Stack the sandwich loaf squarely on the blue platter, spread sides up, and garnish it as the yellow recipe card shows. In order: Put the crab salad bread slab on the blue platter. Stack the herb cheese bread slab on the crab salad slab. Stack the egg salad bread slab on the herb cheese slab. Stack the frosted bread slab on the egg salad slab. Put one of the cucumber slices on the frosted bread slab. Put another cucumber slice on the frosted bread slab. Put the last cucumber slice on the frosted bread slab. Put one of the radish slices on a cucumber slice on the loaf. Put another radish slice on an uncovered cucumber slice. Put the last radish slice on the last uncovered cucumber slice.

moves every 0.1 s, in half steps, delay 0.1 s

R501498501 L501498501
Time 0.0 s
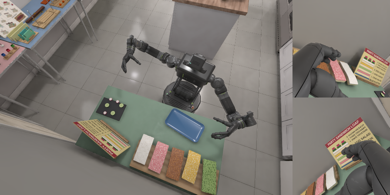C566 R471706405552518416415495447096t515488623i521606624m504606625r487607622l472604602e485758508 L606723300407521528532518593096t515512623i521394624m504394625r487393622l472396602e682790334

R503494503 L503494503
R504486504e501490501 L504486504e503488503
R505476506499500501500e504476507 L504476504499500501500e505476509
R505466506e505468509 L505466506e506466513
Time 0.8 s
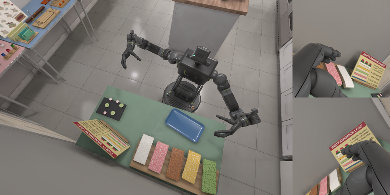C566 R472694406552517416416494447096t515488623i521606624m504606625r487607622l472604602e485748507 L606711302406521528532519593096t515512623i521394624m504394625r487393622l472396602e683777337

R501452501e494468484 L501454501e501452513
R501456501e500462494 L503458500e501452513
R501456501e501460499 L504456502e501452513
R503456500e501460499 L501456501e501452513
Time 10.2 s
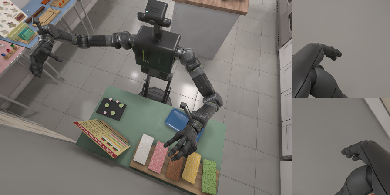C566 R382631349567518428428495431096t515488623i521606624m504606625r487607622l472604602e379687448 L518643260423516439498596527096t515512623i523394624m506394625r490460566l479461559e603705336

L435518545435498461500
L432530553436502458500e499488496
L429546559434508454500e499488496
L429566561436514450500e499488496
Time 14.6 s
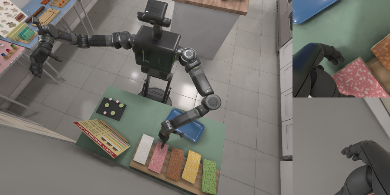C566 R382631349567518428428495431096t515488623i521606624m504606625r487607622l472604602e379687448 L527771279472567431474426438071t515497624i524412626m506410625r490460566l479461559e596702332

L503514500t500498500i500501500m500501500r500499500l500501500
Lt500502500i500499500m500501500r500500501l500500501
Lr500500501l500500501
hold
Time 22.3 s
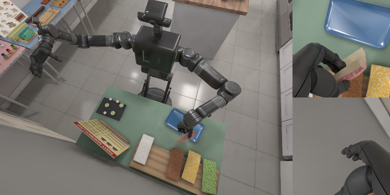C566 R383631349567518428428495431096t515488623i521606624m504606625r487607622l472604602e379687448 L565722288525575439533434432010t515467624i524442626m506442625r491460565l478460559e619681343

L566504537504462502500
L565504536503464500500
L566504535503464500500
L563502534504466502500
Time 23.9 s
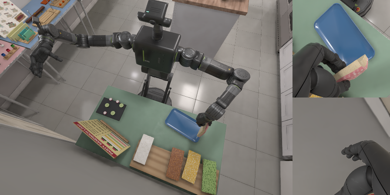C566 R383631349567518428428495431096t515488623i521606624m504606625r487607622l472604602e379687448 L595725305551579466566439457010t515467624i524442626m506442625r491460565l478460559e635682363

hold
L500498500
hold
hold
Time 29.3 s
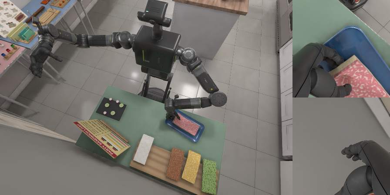C566 R382631349567518428428495431096t515488623i521606624m504606625r487607622l472604602e379687449 L558776329567560456551420468032t515476624i524428625m507429626r491460566l479460560e609703340

Li500501500
L501498501
L500496503
L498496504
L496496504
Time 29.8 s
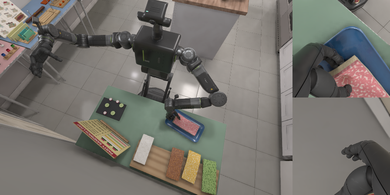C566 R382631349567518428428495431096t515488623i521606624m504606625r487607622l472604602e379687449 L558775329567560456551420468033t515477624i524429625m507429626r491460566l479460560e609703340

L493496507
L487494509
L481494515e481500488
L476492519
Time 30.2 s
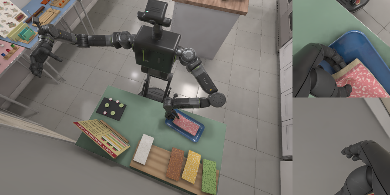C566 R382631349567518428428495431096t515488623i521606624m504606625r487607622l472604602e379687449 L554774332567560456551420468033t515477624i524429625m507429626r491460566l479460560e606704338

L477486516501500501500
L482480513505500506500
L491466508508500512500
L501448501510500518500
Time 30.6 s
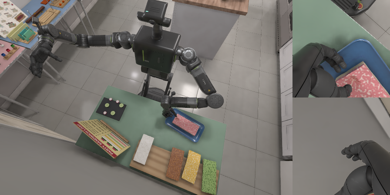C566 R382632349567517428428495431096t515488623i521606624m504606625r487607622l472604602e379687449 L550770334564564458554423465033t515477624i524429625m507429626r491460566l479460560e605703337

L506444497510500518500
L507458499509500513500
L504474499
hold
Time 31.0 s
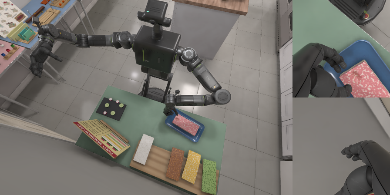C566 R383631349567518428428495431096t515488623i521606624m504606625r487607622l472604602e379687449 L551761334557573463561432461033t515477624i524429625m507429626r491460566l479460560e612697340

L501496499500500500500
hold
hold
L506496486500508500500t500506500i500495501m500494500
L510494469500516500500t500510500i500491501m500491500
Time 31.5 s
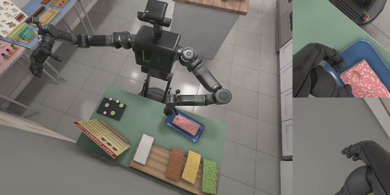C566 R382631349567518428428495431096t515488623i521606624m504606625r487607622l472604602e379687449 L551761333557573462561432460033t515477624i524429625m507429626r491460566l479460560e612697340

L514490455499526499500i500492500
L517488444497532500500
L517486439497536500500
L517486436497536500500
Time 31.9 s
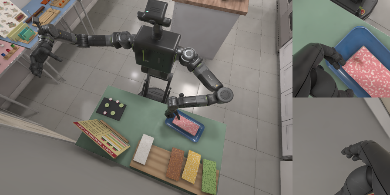C566 R382631349567518428428495431096t515488623i521606624m504606625r487607622l472604602e379687449 L553759322548572451552431449051t515486624i524420625m507420626r491460566l479460560e615694342

L517486436496538498500e510480505
L520486436496538498500
L520486436497536500500
L517486436497536500500
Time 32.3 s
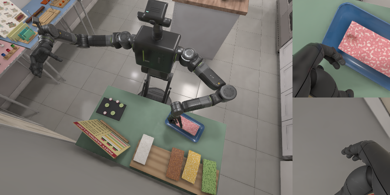C566 R382631349567518428428495431096t515488623i521606624m504606625r487607622l472604602e379687448 L556756308533571437535429439051t515486624i524420625m507420626r491460566l479460560e618691343

L519486434496538498500
L519488434496538498500
L517494436499538499500
L517500436499538499500
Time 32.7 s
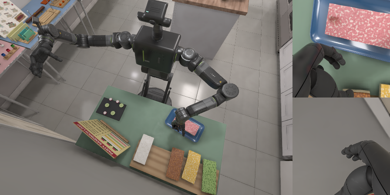C566 R383631349567518428428495431096t515488623i521606624m504606625r487607622l472604602e379687448 L559754293515569429517428433051t515486624i524420625m507420626r491460566l479460560e619689344

L519506434496536498500
L519510434496536498500
L519514437497536500500
L517516439497536500500
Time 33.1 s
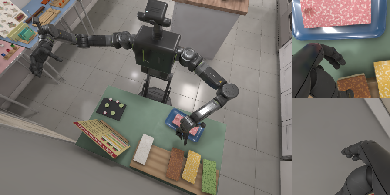C566 R383631349567518428428495431096t515488623i521606624m504606625r487607622l472604602e379687448 L563756277494568427495426433051t515486624i524420625m507420626r491460566l479460560e618690344

L514514453497528500500
L510510469497518500500
L506504486499510499500
hold
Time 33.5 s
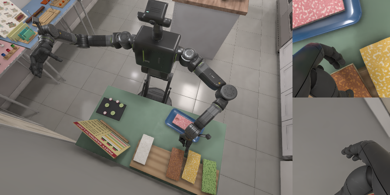C566 R383631349567518428428495431096t515488623i521606624m504606625r487607622l472604602e379687448 L565758269483567427485425435051t515486624i524420625m507420626r491460566l479460560e617691343

hold
hold
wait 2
L500498503
hold
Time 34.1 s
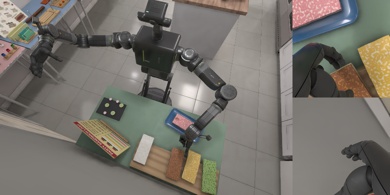C566 R383631349567518428428495431096t515488623i521606624m504606625r487607622l472604602e379687448 L565758269483567428484426435051t515486624i524420625m507420626r491460566l479460560e617691342

hold
hold
B500503500
B500512500
B500525500
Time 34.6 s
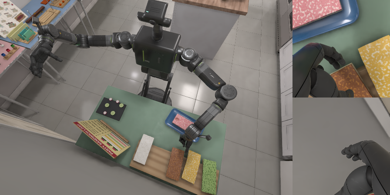C566 R383632349567517428428495431096t515488623i521606624m504606625r487607622l472604602e380687448 L565758269483567427484426435051t515486624i524420625m507420626r491460566l479460560e619691342

B501538500
B501548500
B501555499
B501557499
